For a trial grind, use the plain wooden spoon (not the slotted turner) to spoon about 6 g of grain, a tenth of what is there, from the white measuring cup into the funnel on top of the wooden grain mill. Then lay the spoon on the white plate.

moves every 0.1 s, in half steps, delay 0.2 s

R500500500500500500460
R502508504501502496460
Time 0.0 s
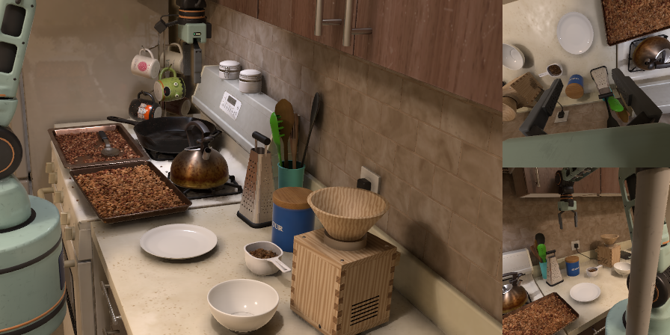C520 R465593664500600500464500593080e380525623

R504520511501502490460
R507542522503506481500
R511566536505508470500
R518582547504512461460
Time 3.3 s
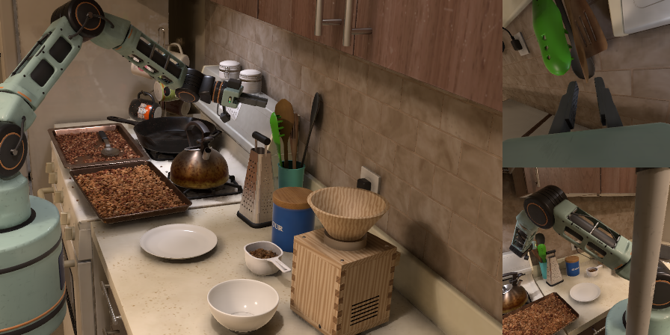C520 R518623722598517487513498599024e391563686

R563508491
R564508489
R559508490
R548506491
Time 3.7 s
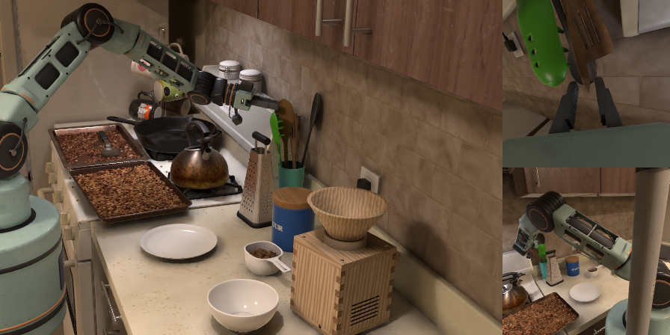C520 R528624720598517487514499599024e397567686

R529504494
R514500499
hold
hold
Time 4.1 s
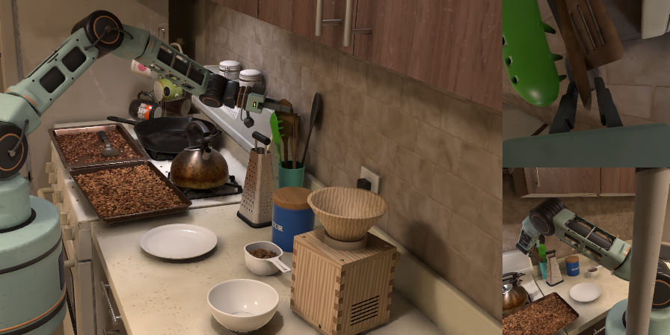C520 R535626719598517487514499599024e403571686

hold
R498498499500500500476
hold
hold
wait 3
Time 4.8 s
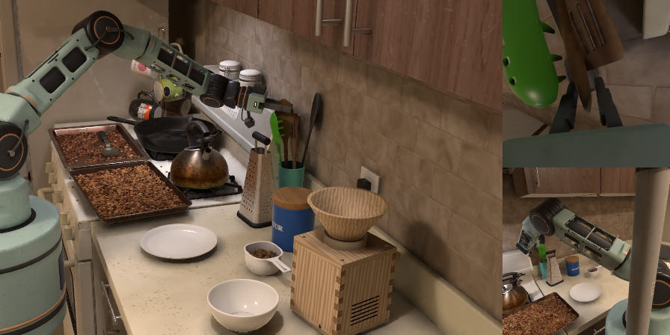C520 R535626719598517487513499599021e404572685

R500490500
R499476502
R496450505
R492424506
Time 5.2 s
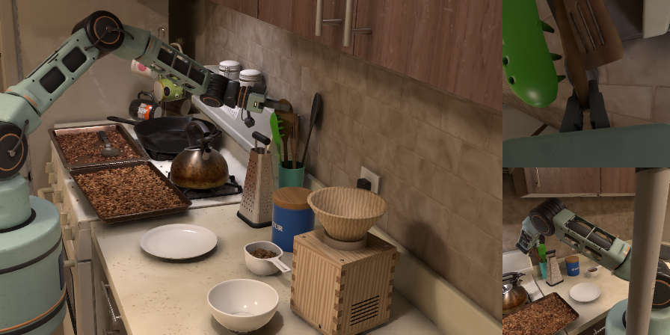C520 R535625719598517487514499599008e403572685

R491400508
R491390508
R491384508
R489384509
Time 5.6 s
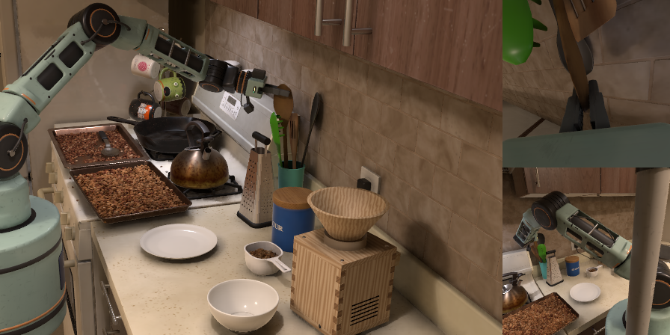C520 R534613720598517487513499599008e402566683

R481388510
R467400511
R439424513
R405454516
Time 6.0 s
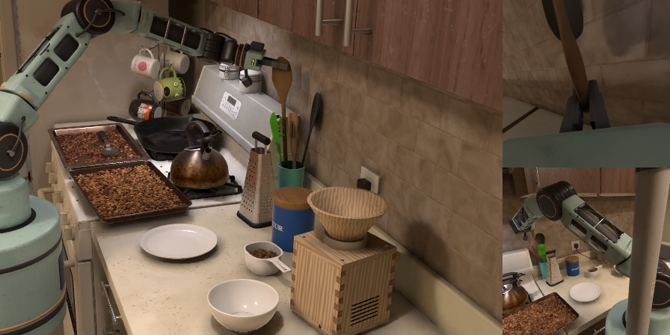C520 R532594722598517487514499599008e400559677

R379478515
R366490512
R372504493496504507500
R385522459493508518500
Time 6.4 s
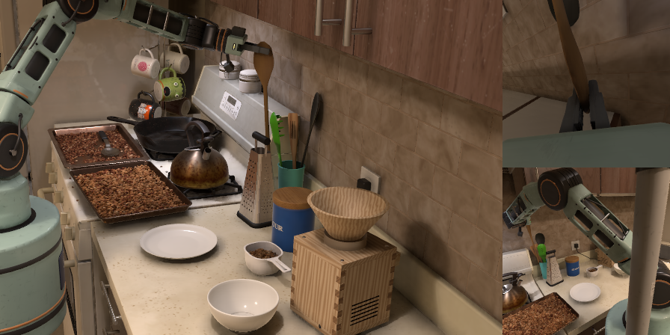C520 R517586725598517487513499599008e391550674

R412538422487512528500
R441550394484516534500
R464556377482518540500
R474560370480520541500
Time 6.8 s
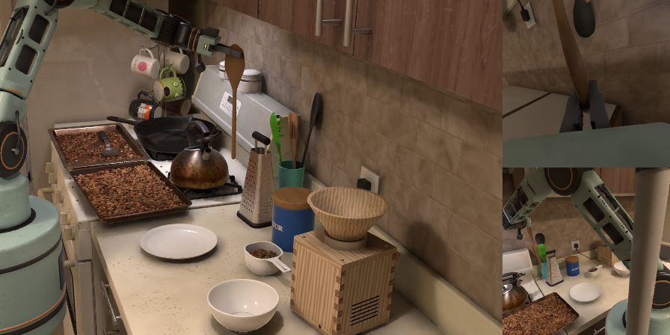C520 R499590718595526483517505598008e379541667

R479560368480518541500
R477558367482518543500
R477558367482518543500
R476560369482518543500
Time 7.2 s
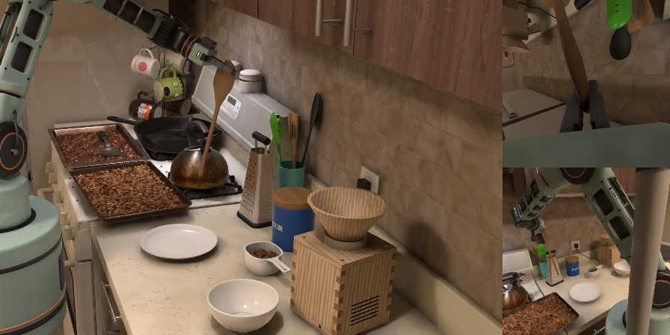C520 R494599697585543470524520595008e379535658

R479566371480518541500
R481572375480518541500
R485580379480518541500
R487590383482518540500
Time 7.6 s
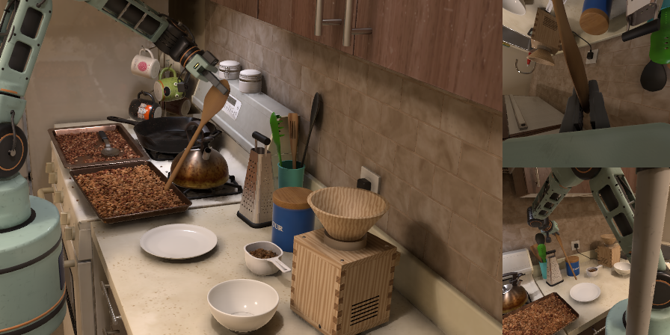C520 R490610675569558457526536590008e381532651

R490598392483516538500
R494604400483514535500
R497606405484514534500
R499608409485514532500
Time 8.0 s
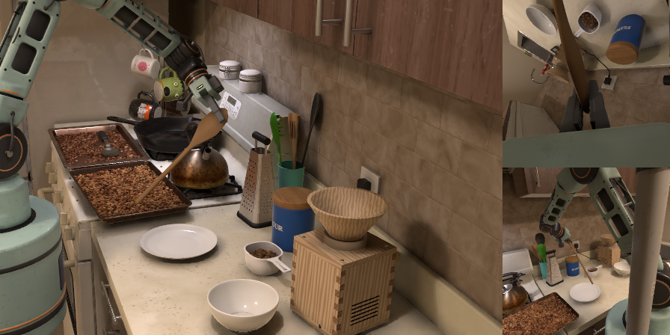C520 R488625656550566444525551583008e387534650

R499610409485514532500
R500610411485514532500
R500610411485514532500
R499608412487514531500
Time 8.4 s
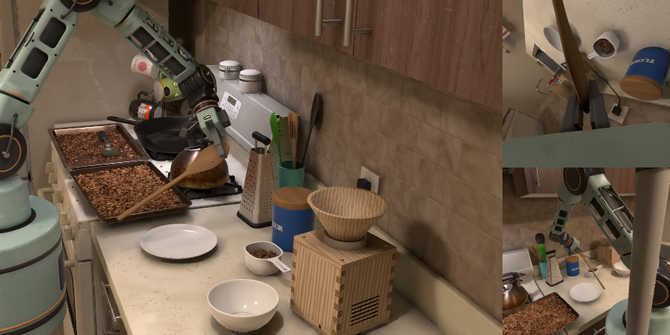C520 R488643641532569435521562576008e399541654

R499608412487512531500
R499606412487512531500
R499608412485512532500
R499608415487512531500
